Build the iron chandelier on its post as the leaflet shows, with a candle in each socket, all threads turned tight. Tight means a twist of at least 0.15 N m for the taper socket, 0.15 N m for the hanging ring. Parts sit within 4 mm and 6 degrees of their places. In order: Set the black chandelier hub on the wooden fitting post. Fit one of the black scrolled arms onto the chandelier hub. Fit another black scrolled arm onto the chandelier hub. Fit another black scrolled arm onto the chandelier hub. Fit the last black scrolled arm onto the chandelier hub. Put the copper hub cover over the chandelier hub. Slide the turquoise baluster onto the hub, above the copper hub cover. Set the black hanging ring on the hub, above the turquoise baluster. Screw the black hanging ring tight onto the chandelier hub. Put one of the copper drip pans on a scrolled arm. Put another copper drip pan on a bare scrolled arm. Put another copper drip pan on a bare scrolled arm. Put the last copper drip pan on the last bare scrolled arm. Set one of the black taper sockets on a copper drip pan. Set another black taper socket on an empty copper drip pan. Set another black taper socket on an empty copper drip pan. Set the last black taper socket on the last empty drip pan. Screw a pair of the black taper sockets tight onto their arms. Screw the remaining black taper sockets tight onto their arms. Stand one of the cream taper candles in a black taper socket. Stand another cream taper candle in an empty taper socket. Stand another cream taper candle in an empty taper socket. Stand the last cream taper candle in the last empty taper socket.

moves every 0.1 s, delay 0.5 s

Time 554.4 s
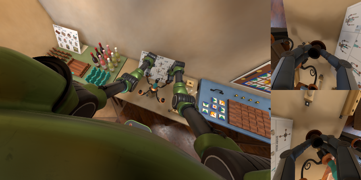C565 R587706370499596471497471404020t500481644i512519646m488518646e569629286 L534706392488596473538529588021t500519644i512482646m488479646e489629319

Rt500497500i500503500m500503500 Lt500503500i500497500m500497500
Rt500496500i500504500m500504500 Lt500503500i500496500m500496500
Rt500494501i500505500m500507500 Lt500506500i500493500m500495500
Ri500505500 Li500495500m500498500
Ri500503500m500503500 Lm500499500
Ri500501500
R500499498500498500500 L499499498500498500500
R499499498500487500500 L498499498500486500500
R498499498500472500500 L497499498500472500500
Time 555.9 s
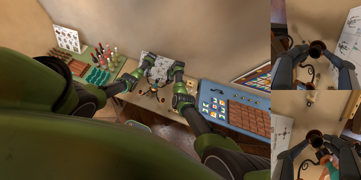C565 R587705370505595471515470406037t500473646i512527647m488527647e569629286 L534706392494595471521530593038t500528645i512473647m488473646e488629319

R499498497500429501500 L497498496500428500500
R499499496500428501500 L498499496500428501500
R499499496500428501500 L498499496500428501500
R500499496499428501500 L499499496500429501500
R501499496499429500500 L499499495500429501500
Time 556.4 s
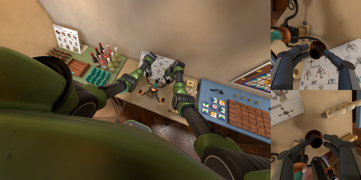C565 R587706369527595486585470457037t500473646i512527647m488527647e569630286 L533706391520595478437530571038t500528645i512473647m488473646e488630319

R501498497499429500500 L500499495500429501500
R501499497499429500500 L501498496499429500500
R501499497499428500500 L501498496499429500500
R501499497499428500500 L501498497499428500500
R501499498499428500500 L502499497499428500500
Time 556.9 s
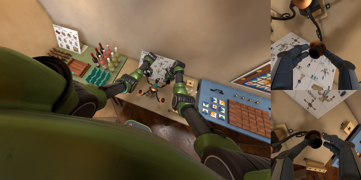C565 R587706369525595516582470550037t500473646i512527647m488527647e569629286 L534706391529595505406530483038t500528645i512473647m488473646e488631318

R501498499499429500500 L502499498500428500500
R502498499500429500500 L502499498500429500500
R502498499500428500500 L502499499499429500500
R501499499500428499500 L502499499499428500500
R501499500500428499500 L502498500500428499500
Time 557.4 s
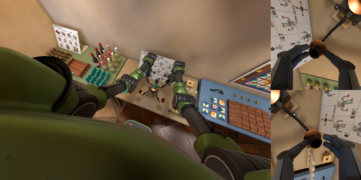C565 R588706369500595530501470595038t500473646i512527647m488527647e569629286 L534705390511595528464530411038t500528645i512473647m488473646e488630318

R500499500500430499500 L501499500500430499500
R500499500500438499500 L501499500500437499500
R500499500500448499500 L500499500500448499500
R500499500501466499500 L500498499500466499500
hold
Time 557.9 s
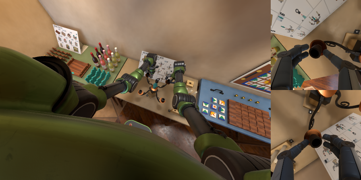C565 R588705370475595516420470551038t500473646i512527647m488527647e569629286 L535705391482595524556530423038t500528645i512473647m488473646e489629319

hold
hold
R499499498500500500500
hold
Rt500505500i500495500m500495500 Lt500496500i500506499m500505500
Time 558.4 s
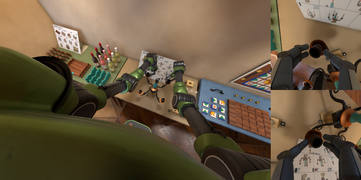C565 R588705370471596494406471483038t500473646i512527647m488527647e569629286 L535705391471596505594529482038t500528645i512473647m488473646e488630319

hold
Rt500505500i500495500m500495500 L499499499i500505500
Rt500505500i500495500m500495500 Lt500496500i500504500m500505500
Rt500500499i500495500m500495500 Lt500496500i500499500m500505500
Rt500499500i500495500m500495500 Li500499500
Ri500499500m500498500 Lt500501500m500505500
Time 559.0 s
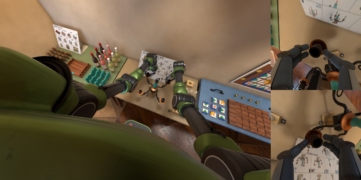C565 R588706370472596494406471480034t500474646i512525647m488525647e569629286 L535705391471596504595529485034t500526645i512475647m488475646e488630319

Rt500511497i500494498m500494498 Lt500496499i500504499m500503499
Rt500521492i500488495m500488495 Lt500487495i500512497m500510496
Rt500527488i500482492m500482492 Lt500482493i500514496m500512495
R500499498500507500500t500525489i500482493 L500499498500507500500t500486495i500510497m500509497
R500498497500520500500t500523490 L499499498500520500500t500485494i500511496m500511496
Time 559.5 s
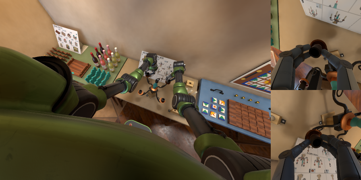C565 R588705370472596494406471480027t500476646i512520647m488519647e569629286 L535705391471596504595529485026t500523645i512477647m488481647e488630319

R499498496500536500500 L498498497501537500500
R499498496500552500500 L497498496501552500500t500485495
R499498495500563500500 L497498496500563500500t500484494i500512496m500512495
R499498495500568500500 L497499497500568500500t500482493i500514495m500514495
R498498495500570500500 L497499497499570500500t500480492i500516495m500516494
R498498496499571500500 L496499498499571500500t500479491i500517494
